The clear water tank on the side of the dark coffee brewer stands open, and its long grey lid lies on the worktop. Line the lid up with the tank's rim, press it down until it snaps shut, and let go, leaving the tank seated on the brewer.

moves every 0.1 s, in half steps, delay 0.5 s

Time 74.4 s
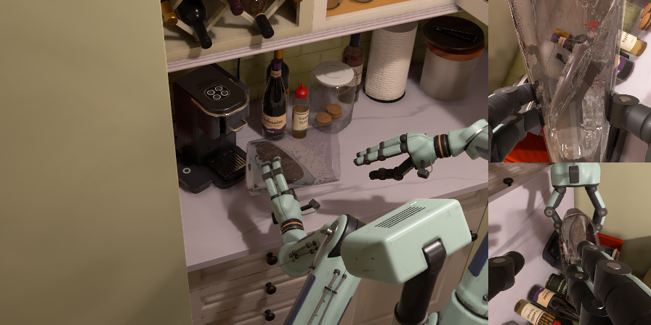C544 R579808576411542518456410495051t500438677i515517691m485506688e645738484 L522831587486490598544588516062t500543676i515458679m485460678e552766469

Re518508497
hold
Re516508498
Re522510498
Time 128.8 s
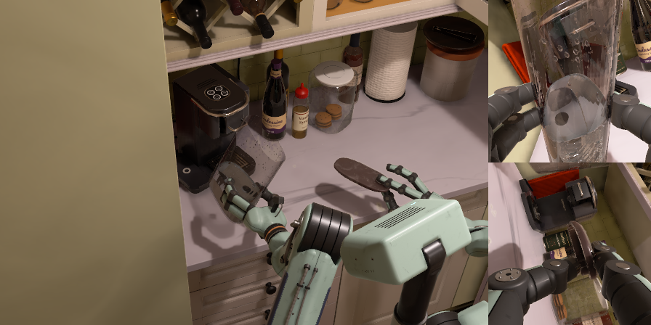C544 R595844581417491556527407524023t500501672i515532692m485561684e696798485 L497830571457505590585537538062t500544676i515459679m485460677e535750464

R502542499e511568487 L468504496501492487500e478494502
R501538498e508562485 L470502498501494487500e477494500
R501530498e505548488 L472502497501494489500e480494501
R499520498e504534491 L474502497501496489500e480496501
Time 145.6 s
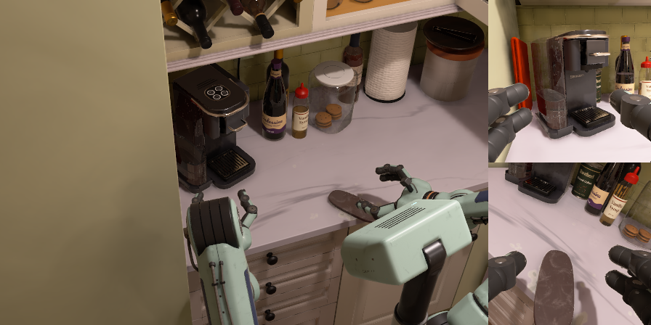C544 R586843583435543563559476577091t500440677i515554678m485554678e670755486 L482826557484487598599499516088t500556676i515446678m485446678e483750469

R494524510495494497500
R494524508495494497500
R499520504495496497500
R500510500498498499500
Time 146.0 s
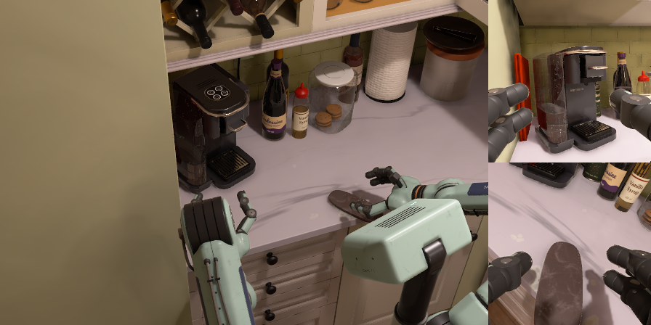C544 R583850587434551556555481581086t500445677i515553678m485553678e675765492 L482825555486478596599500515088t500556676i515446678m485446678e480754471

R500502500
hold
hold
hold
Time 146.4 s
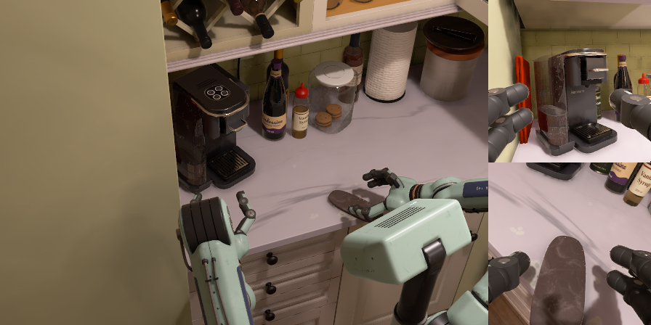C544 R582856589433554551551483584087t500444677i515554678m485554678e669762497 L482825555486476596599500515088t500556676i515446678m485446678e479755472

hold
R500512500t500501500i500499500m500499500
R499524498t500505500i500495500m500495500
R501532498t500504500i500497500m500497500
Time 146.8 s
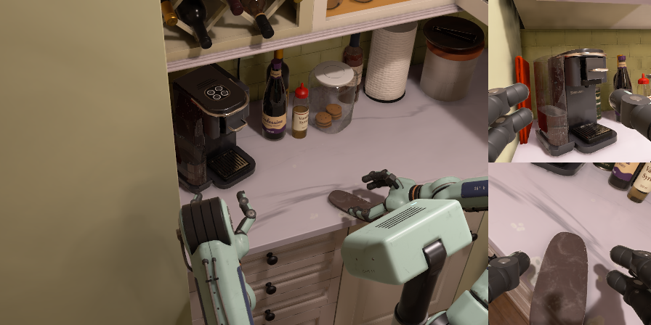C544 R582856589433555551551483585087t500444677i515554678m485554678e669762497 L482825555486476596599500515088t500556676i515446678m485446678e479755472

R501532498t500514499i500490500m500490500
R499528498t500501500i500498500m500498500
R500524500
R500514500
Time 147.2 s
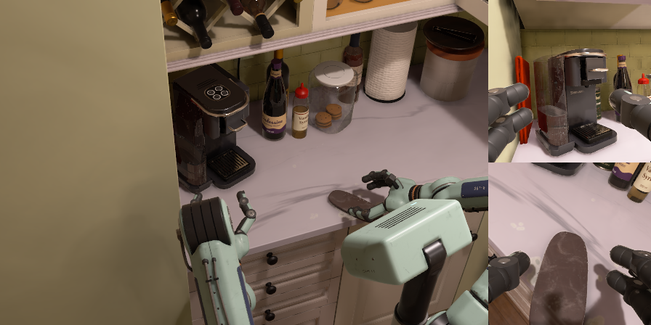C544 R582858589433555551551483585087t500445677i515554678m485554678e671766498 L482825555486476596599500515088t500556676i515446678m485446678e479755472

Rt500498500m500502500
R499498498500498500500
L499500498
R498498501500500500500
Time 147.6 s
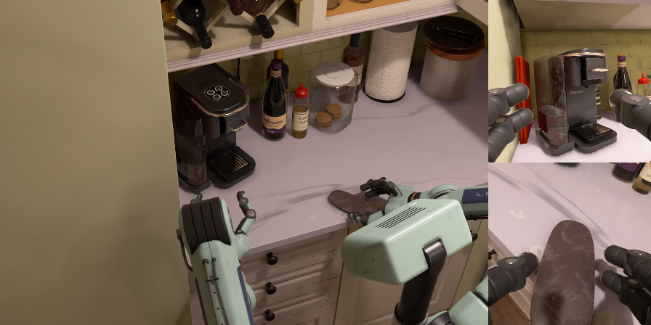C544 R582865588433555551551483585072t500452676i515547678m485547678e678776500 L482825555486476596599500515088t500556676i515446678m485446678e479754472

R500500500
hold
R500500500
hold
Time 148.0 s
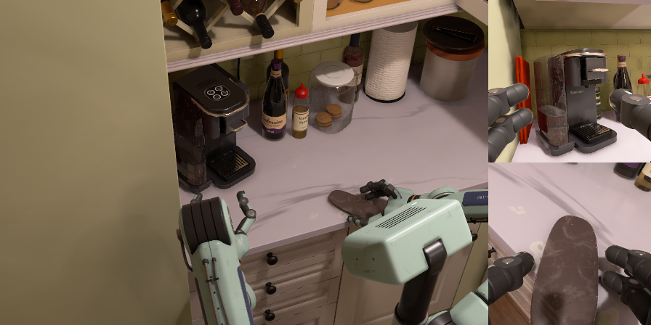C544 R582866588433555550550483585077t500449677i515549678m485549678e677774500 L482825555486476596599500515088t500556676i515446678m485446678e479754472

R501502502
R499502502
hold
hold
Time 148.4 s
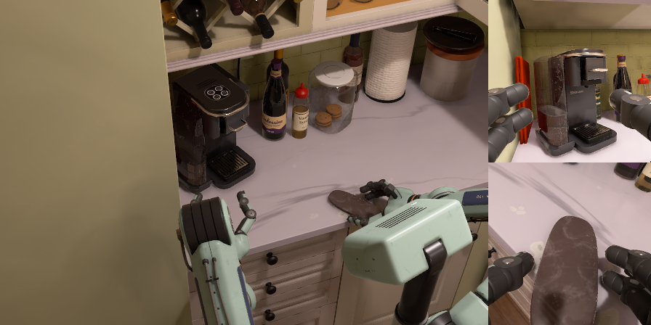C544 R582866588433555550550483585077t500449677i515549678m485549678e677775500 L482825555486476596599500515088t500556676i515446678m485446678e479754472

hold
Rt500503500i500496500m500496500
Rt500507500i500493500m500493500
Rt500510500i500490500m500490500
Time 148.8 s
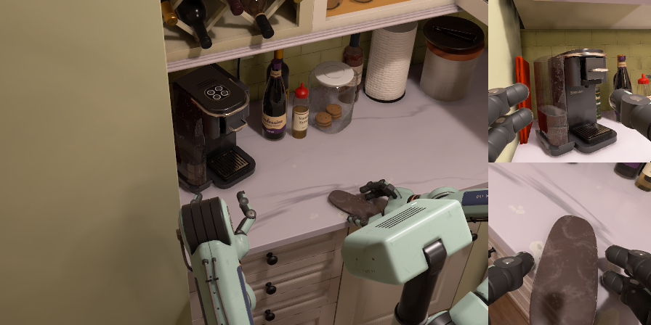C544 R582866589433554550550483585078t500449677i515549678m485549678e677776501 L482825555486476596599500515088t500556676i515446678m485446678e479754472

Rt500501500i500499500m500500501
Rt500504499i500499500m500499500
hold
R501492502
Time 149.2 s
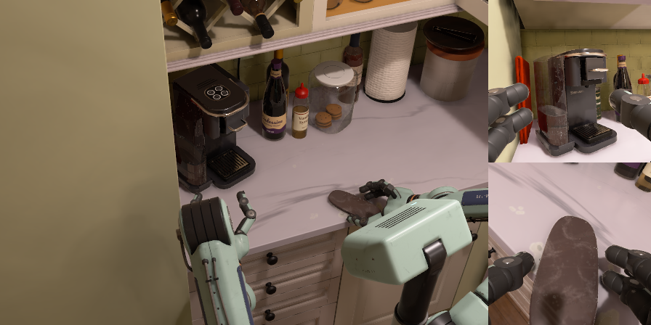C544 R582866589433555550550483585074t500450677i515547678m485548678e677776501 L482825555486476596599500515088t500556676i515446678m485446678e479755472

R497478503
R490458501502502499500t500506500i500496500m500495500
R487442499m500494499
R483428498502504499500t500507499i500495499m500493499
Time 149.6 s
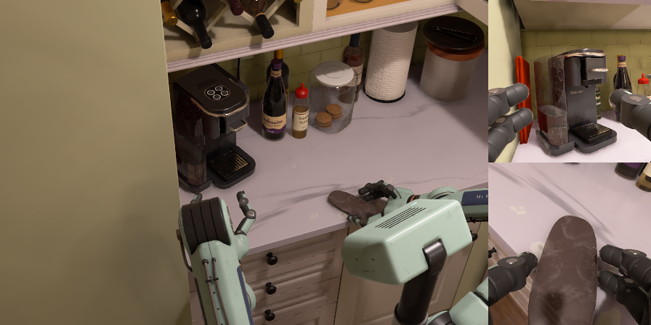C544 R582866588433555550550483585068t500453677i515543678m485544679e677775501 L482825555486476596599500515088t500556676i515446678m485446678e479755472

R473418499502504499500t500508499i500495499m500491499
R466416499502504499500t500509499i500495499m500490499
R459416501504506499500t500509499m500489499
R450418499503506497500t500510499i500496500m500487498
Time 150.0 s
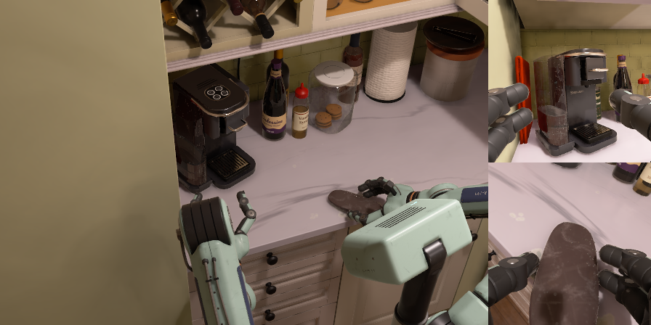C544 R581860589433554551551483584063t500456676i515541678m485543678e672767498 L482825555486476596599500515088t500556676i515446678m485446678e479755472

R444422501503506497500t500511499i500496500m500485498e463460479
R444434499t500511498i500496499e496496493
R456454500502504499500t500513497i500496499m500483497e525524508
R469466502502506501500e524526512
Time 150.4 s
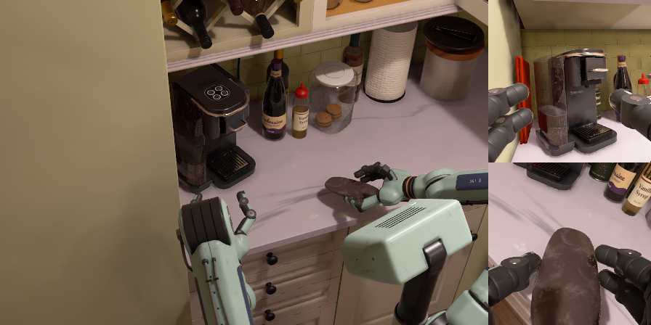C544 R575843589435554554553481583059t500458676i515535677m485544678e662753492 L482825555486476596599500515088t500556676i515446678m485446678e479755472

R469470500502504501500t500514498i500497500m500481497e510516512
R463466500504504499500t500514497m500480496e497504511
R448460500504506499500t500515497i500497499m500479496e478494517
R428450501504506499500t500516496e463490525
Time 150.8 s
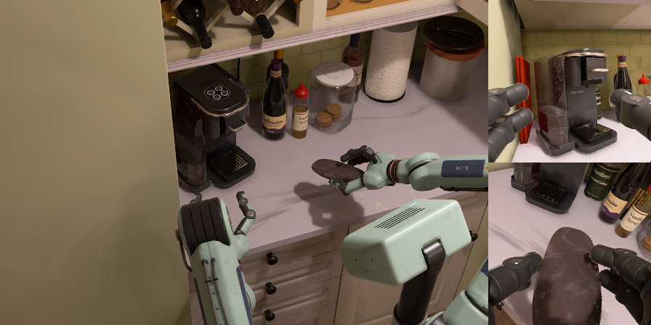C544 R563828588439554558556478580056t500459677i515531677m485544679e659749490 L482825555486476596599500515088t500556676i515446678m485446678e479755472

R415446501504508499500i500498499m500478496e455490531
R413446499504508499500t500517496i500498500m500477496e448490531
R416448498506508498500t500518496i500498500e446490531
R419448500505510496500t500517496m500476495e444494532
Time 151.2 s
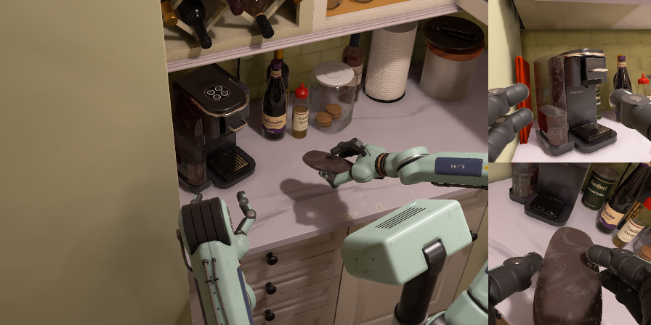C544 R556821589441553561559477577054t500460676i515527676m485544679e658750493 L482825555486476596599500515088t500556676i515446678m485446678e479754472

R419448500503508497500t500515496i500501500m500480496e441496535
R419450500504508499500t500514497e439500535
R417450500506508498500t500512498i500503501m500482497e434502539
R413454501506506498500t500513497i500501500m500478496e428508541
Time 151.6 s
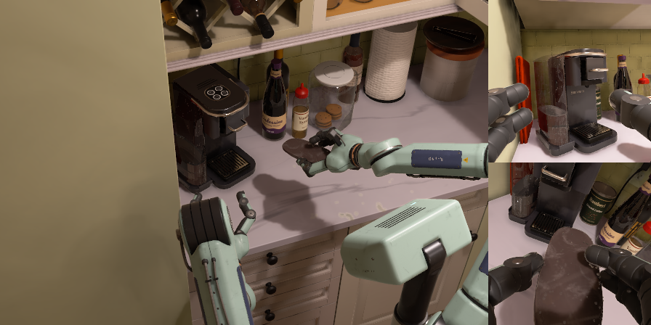C544 R539810589445552565563474573052t500460676i515525675m485545679e648748500 L482825555486476596599500515088t500556676i515446678m485446678e479755472

R410458504503504497500m500477496e422512542
R411468508503504497500e420518543
R411476510503502497500e420522541
R413484514504498499500t500515497i500499500e421526538
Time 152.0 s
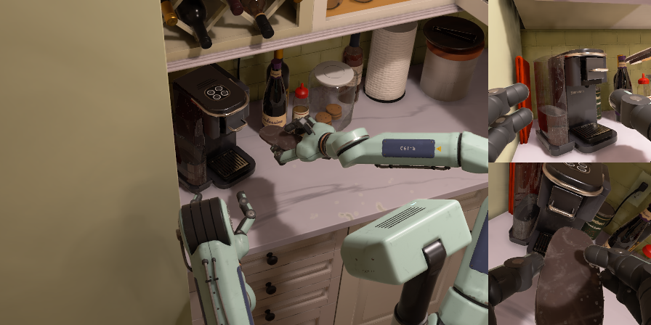C544 R521799589450551570567471568052t500461676i515525675m485545679e635748508 L482825555486476596599500515088t500556676i515446678m485446678e479755472

R417490515504496499500e426528533
R427494514503498497500e433528527
R441494510504498499500
R457496508
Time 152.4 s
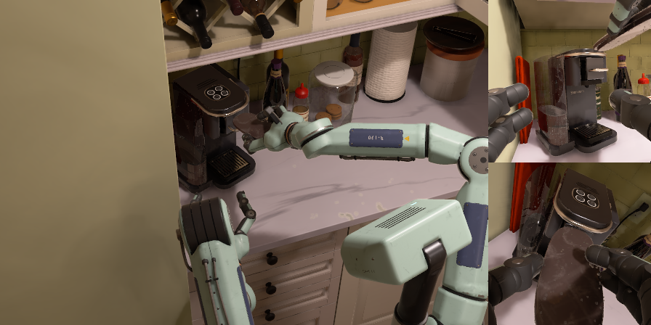C544 R502791591454550573569468565052t500460676i515526675m485545679e617752517 L482825555486476596599500515088t500556676i515446678m485446678e479754472

R474498505502498499500t500513497i500501500
R488498503
hold
hold
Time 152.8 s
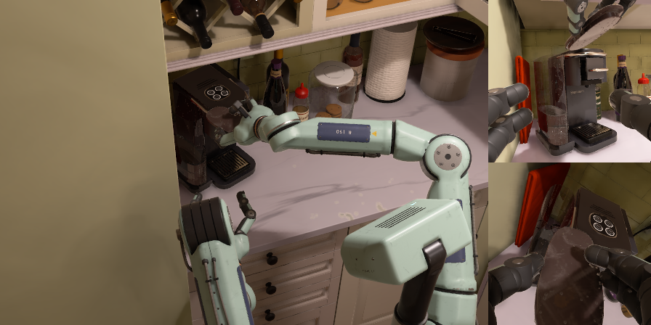C544 R485789594454550573567465566052t500461676i515525675m485545679e602757523 L482825555486476596599500515088t500556676i515446678m485446678e479754472

hold
hold
hold
R502498499
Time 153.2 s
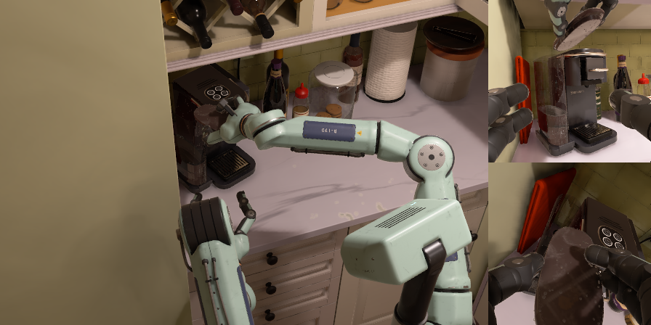C544 R480789595454550573566464566052t500461676i515526675m485545679e599759524 L482825555486476596599500515088t500556676i515446678m485446678e479754472

hold
hold
R500498500
hold
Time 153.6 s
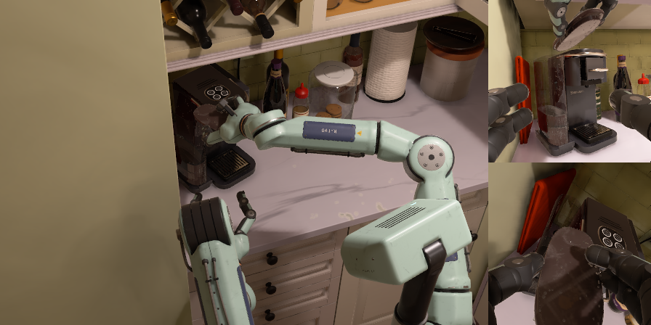C544 R480789595453550573566464566052t500461676i515526676m485545679e599759524 L482825555486476596599500515088t500556676i515446678m485446678e479755472

hold
R496498501504500501500
R493498504509498504500
R489500507512498505500
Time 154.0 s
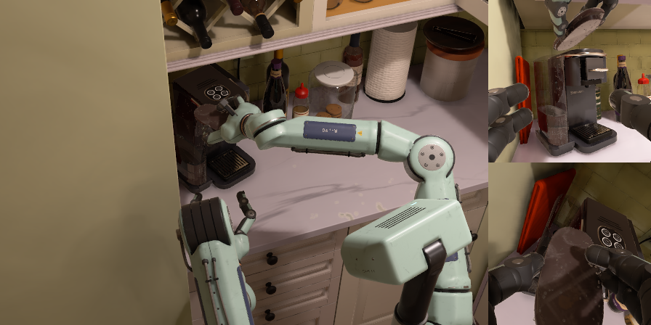C544 R480789595453550573566464566052t500461676i515526676m485545679e599758524 L482825555486476596599500515088t500556676i515446678m485446678e479755472

R488500510514500506500
R486498510516498506500
R483498513516498506500
R479500520514498505500
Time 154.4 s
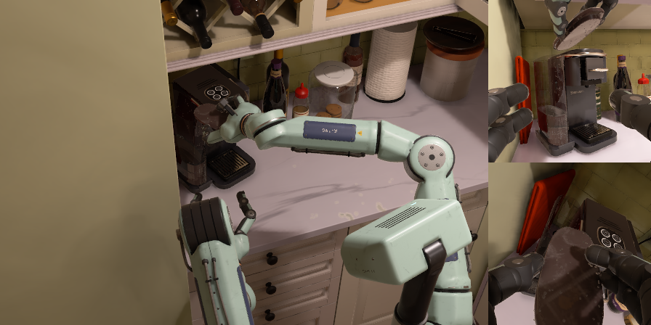C544 R480788595453548574566463566052t500461676i515526676m485545679e599759524 L482825555486476596599500515088t500556676i515446678m485446678e479755472

R472502526511498503500
R467504532506500500500
R468504534e463530516
R468504534502500499500
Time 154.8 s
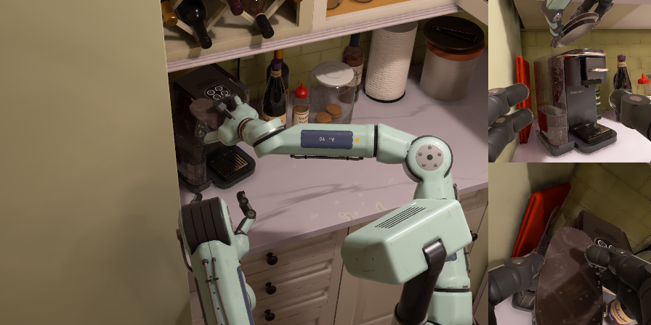C544 R477788597450538578567459562052t500461676i515526676m485545679e598760525 L482825555486476596599500515088t500556676i515446678m485446678e479754472

R468504536
R468504534502500499500
R467504532502500499500
R467504532501500498500
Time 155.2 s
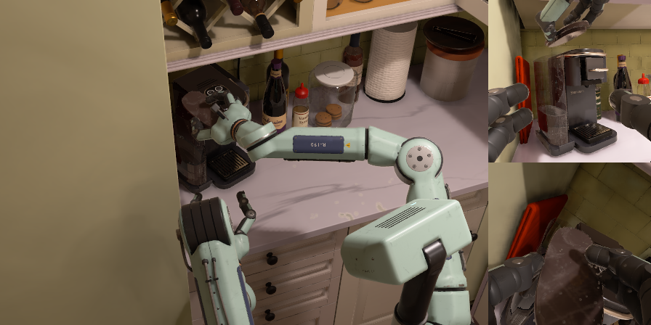C544 R471788603449532580567456560052t500461676i515526676m485545679e591766528 L482825555486476596599500515088t500556676i515446678m485446678e479754472

R470504533
R471504531504500499500
R476504527
R481502522
